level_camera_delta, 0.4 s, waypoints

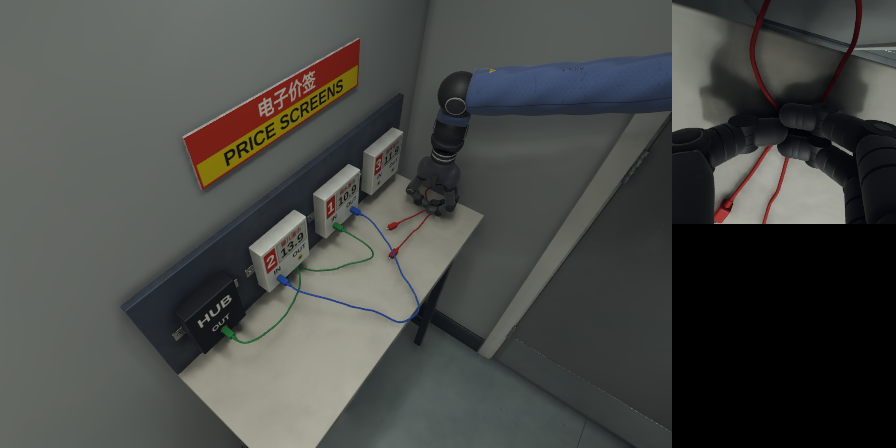R 261 773 752, -1 100 0, 89 1 -46, 0, tips 0 -9 158, 15 6 160, -15 5 160. Camera 1597, 0 75 67, 100 0 0

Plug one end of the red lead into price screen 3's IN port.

R506501505501497499500t500505497i500496498m500497498
